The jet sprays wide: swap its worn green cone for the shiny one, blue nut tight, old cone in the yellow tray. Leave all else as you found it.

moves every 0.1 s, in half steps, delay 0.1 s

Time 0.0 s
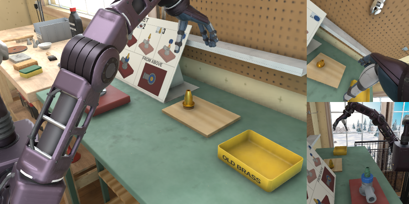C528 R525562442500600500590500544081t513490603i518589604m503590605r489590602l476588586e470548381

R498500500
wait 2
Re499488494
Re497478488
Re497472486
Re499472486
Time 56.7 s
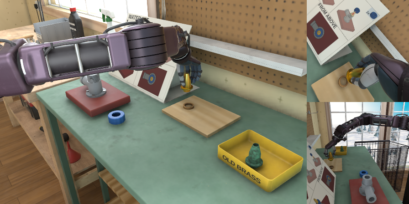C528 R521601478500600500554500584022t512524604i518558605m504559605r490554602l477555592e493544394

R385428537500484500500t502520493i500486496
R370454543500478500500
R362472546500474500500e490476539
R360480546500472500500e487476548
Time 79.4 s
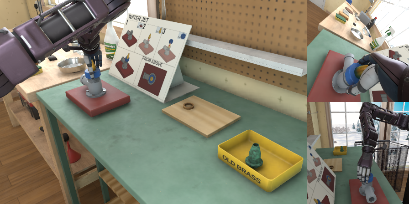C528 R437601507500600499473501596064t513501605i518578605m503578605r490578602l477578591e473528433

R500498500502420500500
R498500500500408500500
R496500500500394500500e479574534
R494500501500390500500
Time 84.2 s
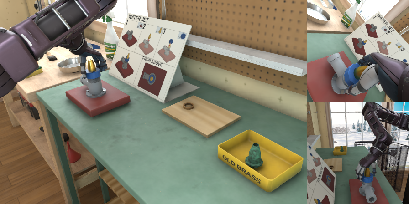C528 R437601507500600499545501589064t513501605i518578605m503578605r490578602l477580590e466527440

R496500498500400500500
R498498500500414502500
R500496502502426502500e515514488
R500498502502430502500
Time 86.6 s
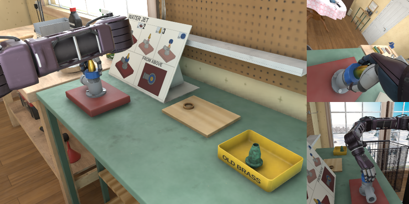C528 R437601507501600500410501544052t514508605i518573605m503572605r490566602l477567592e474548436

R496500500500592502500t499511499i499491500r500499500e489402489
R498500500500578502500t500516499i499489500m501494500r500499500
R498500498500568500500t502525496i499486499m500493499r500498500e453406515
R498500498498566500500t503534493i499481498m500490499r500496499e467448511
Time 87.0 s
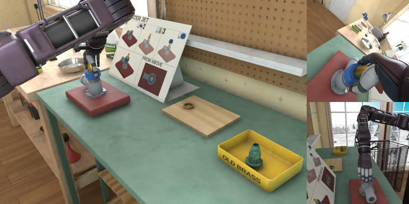C528 R437602507500600500454500589053t512506604i518572605m504572605r490565602l477567592e474529433

R498500498498570500500t504539490i498478497m500488498e493500507
R498500500500576500500t504536491e505526508
R500500500500594500500t504534492i498480497m501489498r500498500
R498500500500614500500t502530494i499482498m501490499
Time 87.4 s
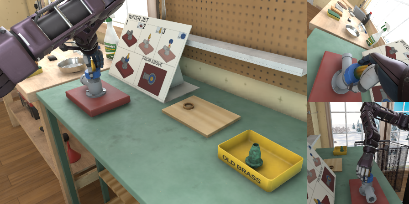C528 R437602507500600500497500600051t513508605i518572605m503572605r489565602l477567592e471525434

R498500500500628500500t500526496i499484499m501491499r501499500e435504559
R498500500500632500500t499522497i499486499m501493499r501500500e414496567
R498500500500632498500t499520497i499487499e394486567
R498500500498634498500t499519497i499488499m501494499e387490559
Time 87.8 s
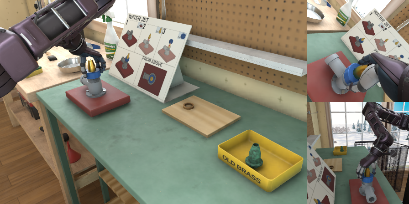C528 R437602507499600500569500572052t514507605i518572605m503572605r490565602l477567592e460527444

R498500498498628498500t500522497i499487499r500499500e380494552
R498500498500616500500t501521497i499488499e382496542
R498500498500576500500t501508500i499496500m500498500e410496527
Rt500499500i500501500m500501500r500501500l500501500
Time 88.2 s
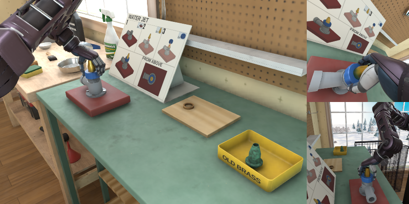C528 R437602507500600500600500495052t513507604i518572605m504571605r490565602l477567592e438525454

R500500498500476500500t501497500i500503500m500503500r500503500l500503500e517492492
R500500498500432500500t501495500i500505500m500505500r500505500e566492477
R498500498500396500500t500494500i500506500m500506500r500512500l500511498e599494464
R498498498500378500500i499502500m500503500e608494453
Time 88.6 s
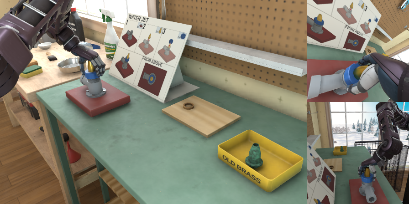C528 R437602507500600500600500500059t514503604i518575605m503575605r490568602l477570592e438524454

R496498498500370502500t499499500l500507499e617510444
R496498498500368502500e622526434
R498500498502368502500
R500498498502372502500t500501500
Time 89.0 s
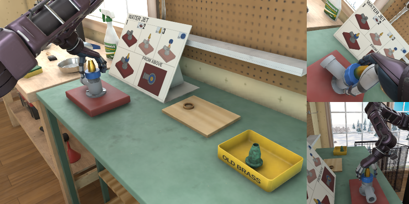C528 R436602507500600499567501574066t513500604i518578605m503578605r490578602l476580590e460525444

R498498498502384500500e553502451
R498498498500398500500
R498498500500412500500
R498498502502422502500e527530483
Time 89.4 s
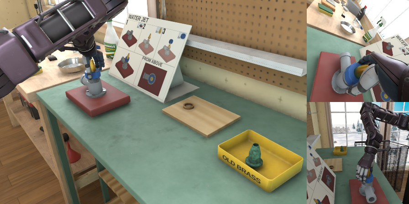C528 R437602507501600499495501600065t513500604i517578605m503578605r490578602l476579590e471527434

R498498504502426502500e540578482
R500498502500422502500
R502500500500412500500
R498500498500396500500
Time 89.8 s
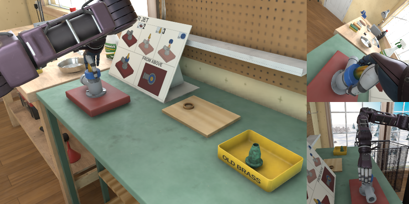C528 R437602507500600500446501584065t513500604i517578605m503578605r490578602l476579590e477538431

R496500498502390500500
R494500499502392500500
R496500500502406500500t500505500i500495500m500495500r500495500l500496501e438514560
R496500498500430500500
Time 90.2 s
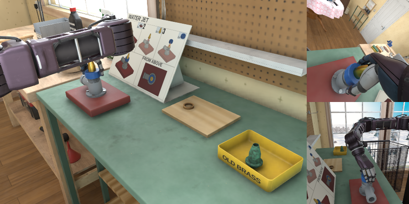C528 R437602507500600500405500531065t513500604i517578605m503578605r490578602l476579590e472552438

R496498500500456498500t500505500i500495500m500495500r500495500l500495501e457486536
R498498498500480498500t500505500i500495500m500495500r500495500l500495501
Rt499500500i500499500m500495500
Rt500513500i500494500m500498500r500496500l500496500
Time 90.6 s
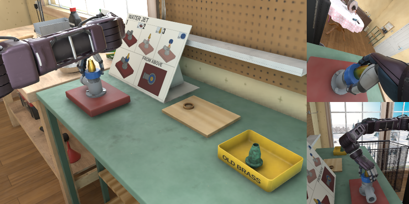C528 R437602507499600500400499496056t513504604i517573605m503572605r490572602l477573592e464551445

Rt501528496i500486499m500494499
Rt503542489i500478497m500490498
Ri500477497m500489498
R496498500500514498500t503540488i499475496m501486497r500497500l500498500
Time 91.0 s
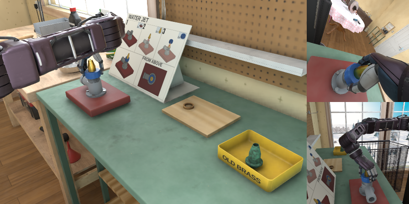C528 R437602507500600500400500496052t513508605i518572605m503572605r490568602l477569592e464551446

R496500500500552498500t503537490i499476496
R496500500500590500500t502532492i499480497m500488498e566470437
R498500498502612500500t501526495i499484498m500491499
R498500498500616500500t501520497i499487499m500493499r500497500
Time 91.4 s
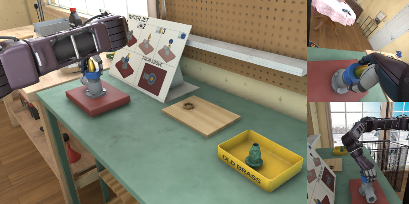C528 R437602507501600500403501526052t513508605i518572605m503572605r490566602l477567592e471549440

R496500500502606502500t500514499i499490500m500495500r500498500e515414466
R496500500502590502500t500511499i499492500m500496500r500499500
R496498500500572502500t500513499i499491499m500495499
R496500500500558500500t501520498i499488499m500493499
